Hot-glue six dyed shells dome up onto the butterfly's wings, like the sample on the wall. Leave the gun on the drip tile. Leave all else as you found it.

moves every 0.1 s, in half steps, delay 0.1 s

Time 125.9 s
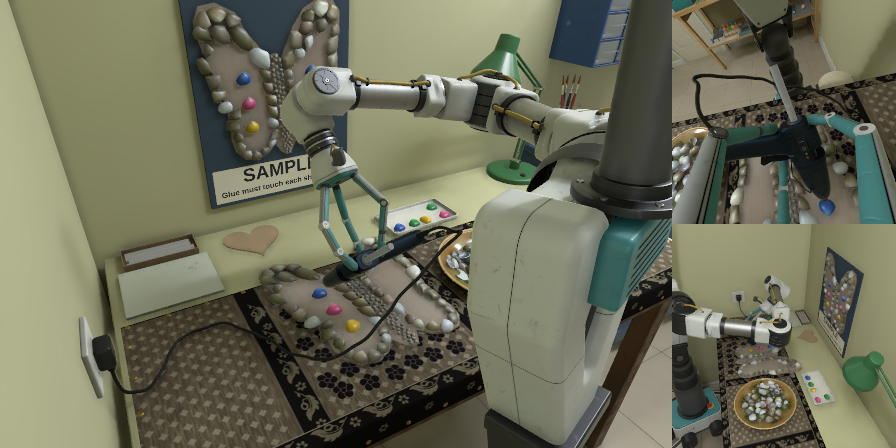C531 R515617420541574447415552507062t500483699i539522699m456525700e575565474

hold
R500498497500500500500
hold
Ri494496499
hold
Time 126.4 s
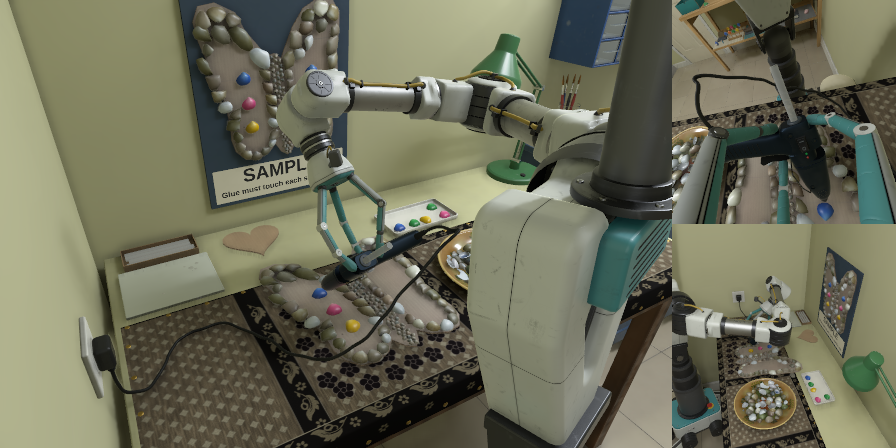C531 R514618419543573446415553505062t500483699i539522699m456525700e573565474

hold
hold
R498496496
hold
hold
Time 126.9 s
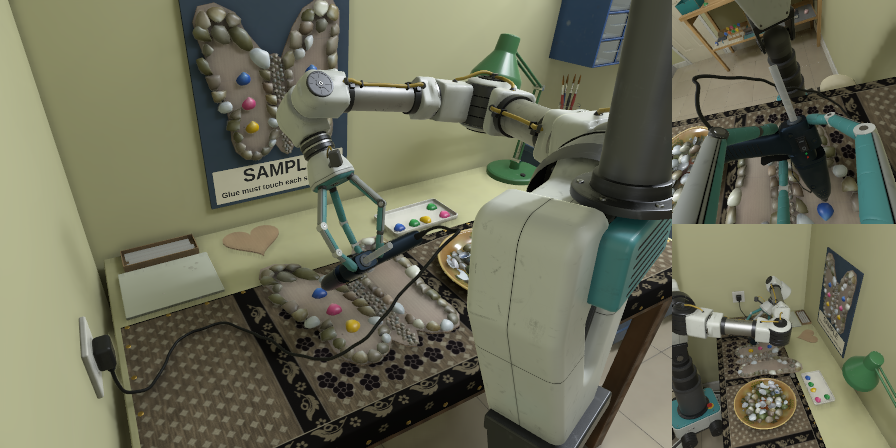C531 R514618419543573446415553505062t500483699i539522699m456525700e573565474

R498510499
R498522499500500497500
R498532499498502496500i493497499
R498530499m512492498
R500520497
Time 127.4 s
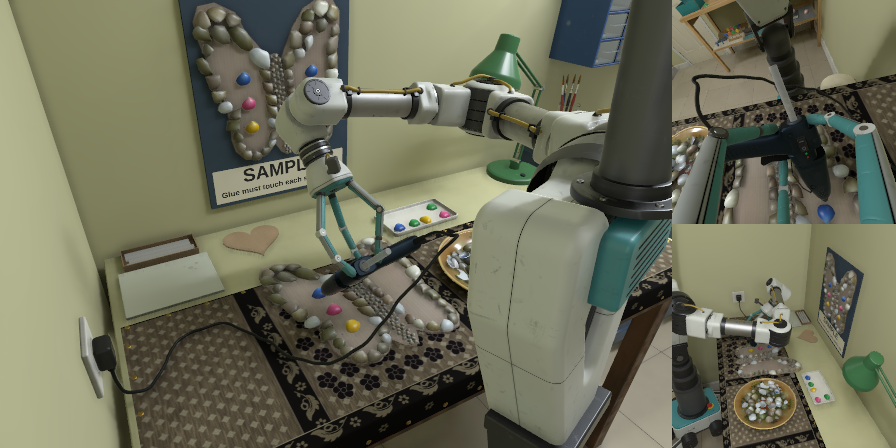C531 R514621419543572445416554505062t500483699i539522699m456525700e573567474

Ri494497499
Rm512493499
R500500497
hold
hold
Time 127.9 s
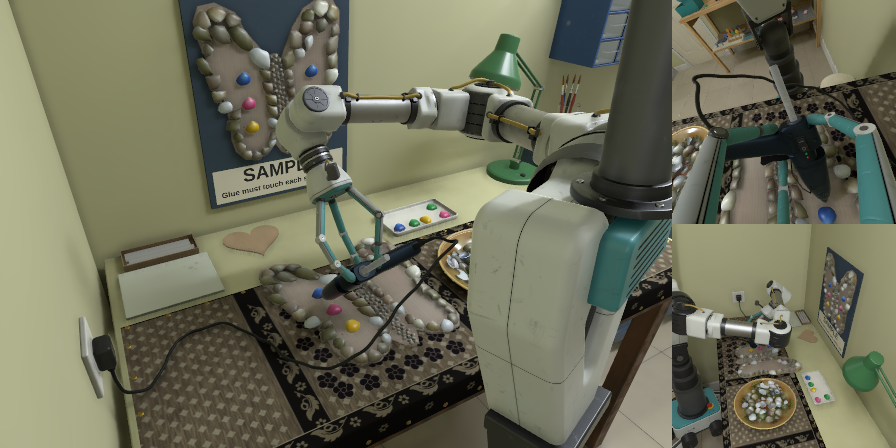C531 R514624419543571445416555505062t500483699i539522699m456524699e573569474

Rt499513495i482490496m522487496
Rt499524491i466481491m537478491
Rt499528489i461478488m544474488
Rt499526489m544474487
Rt499526489i463478488
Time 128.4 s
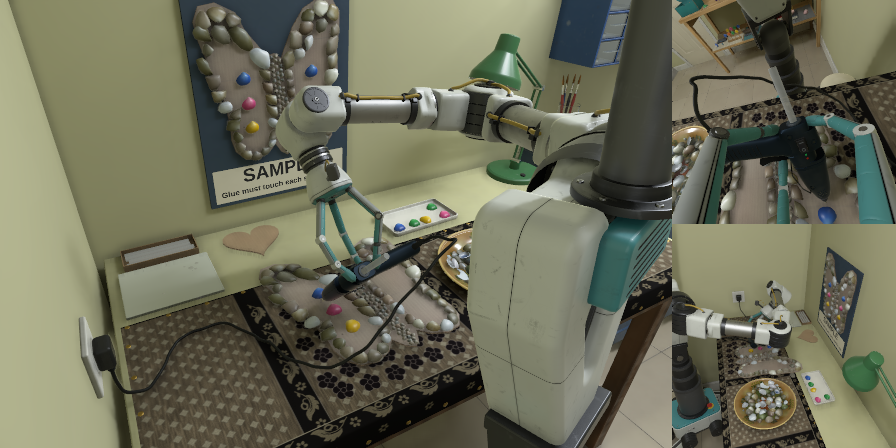C531 R514624419543571445416555505057t500486697i536522698m457523699e573569474

Rt499525490i463477488
Rt499524491i463476488m542476488
hold
R500492497t499517494i471480492m531484493
R500484497t499512496i477484494m524488495
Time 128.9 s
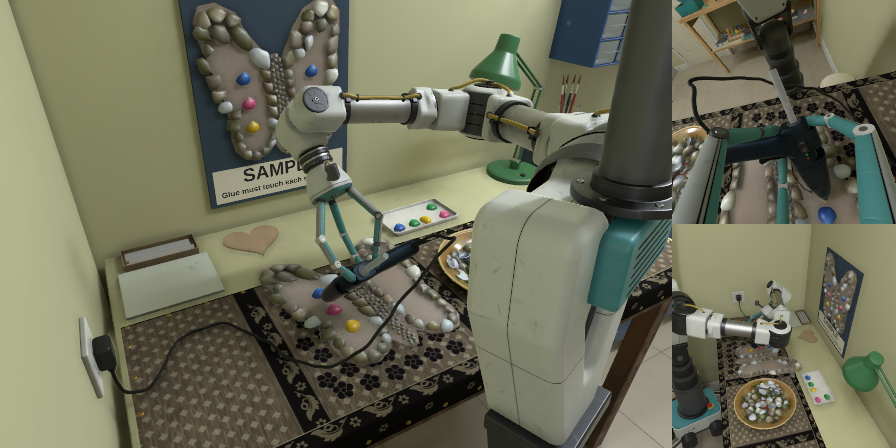C531 R514624419543571445416555505054t500487697i536522698m460521699e573569474

R501478496t499509498i482487496m519491497
R502474494t499506499i486490497m515493498
R507476485t499506499i488492498m513494498
R515482473t499506499i490495499m512494498
R525486458i492497499m511493498
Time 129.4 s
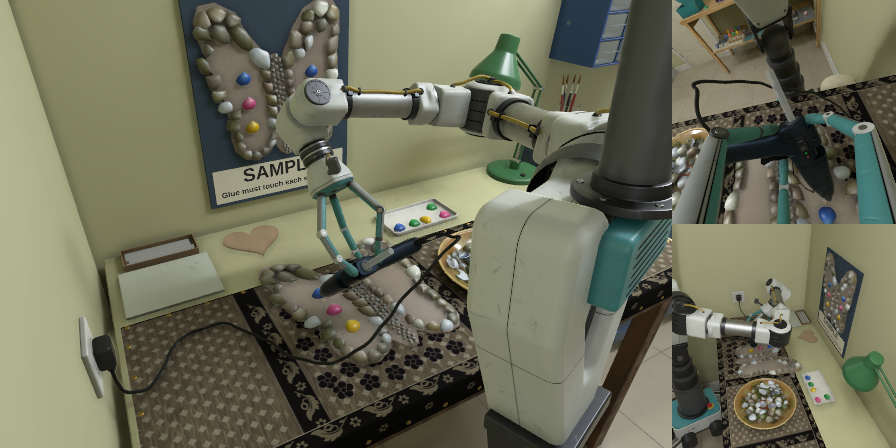C531 R514620418543571445416555505058t500484698i538519698m458524699e573567474

R535492443500498500500t499505498i493498499m511493498
R537498439i493498499m510492499
R531504445i494498499m511492499
R523512461498500499500t500504499
R514520478e510508501
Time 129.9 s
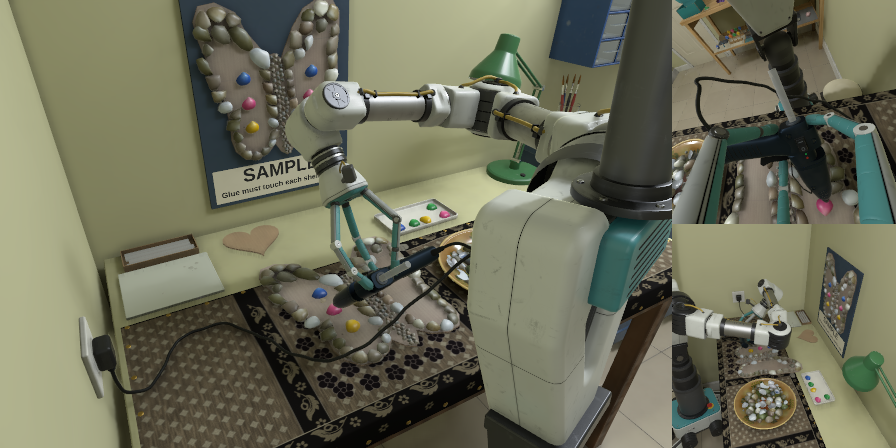C531 R521620409544572446416554504060t500484698i538521699m456524699e576568474

R508522488
Ri495498500
hold
hold
hold
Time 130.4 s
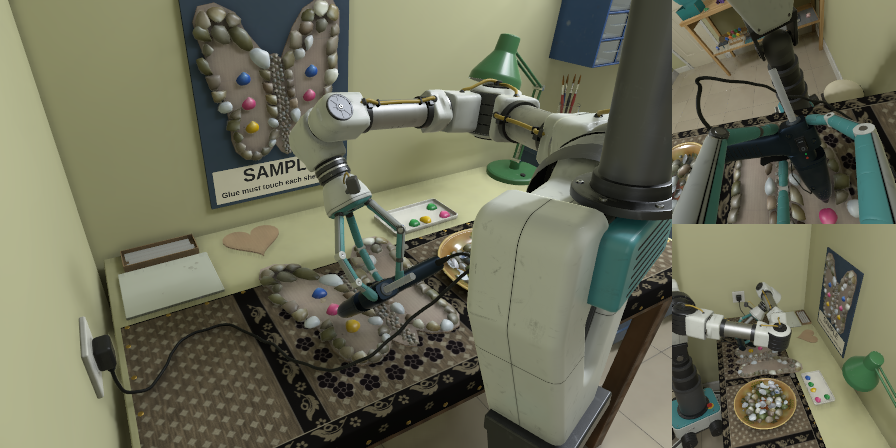C531 R522624407544571445417555504061t500484698i538521699m456524699e577569474

hold
hold
Rt499507498i490495498m516490498
Rt499517494i475486494m530482494
Rt499527488i462479488m543474488
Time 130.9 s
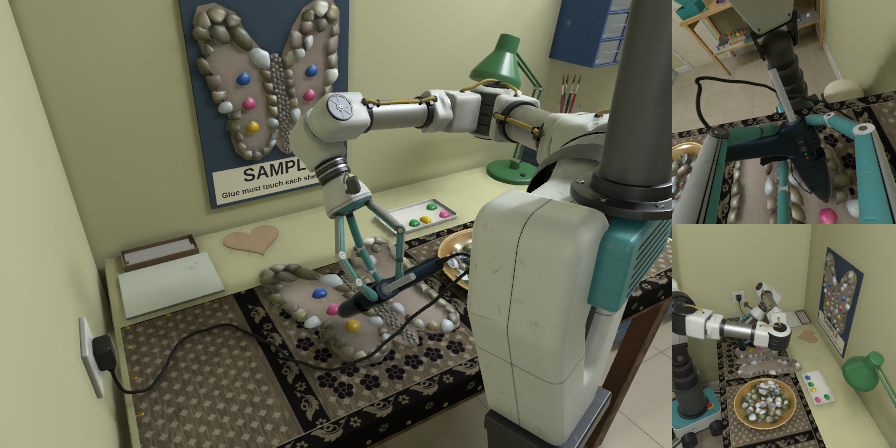C531 R522624407544571445417555504059t500485698i537521699m456524699e577569474

Rt499527488m544474487
Rt499526489i464478488
Rt499524490i464476488
Rt499524491i464475488m542476488
Rt499524491
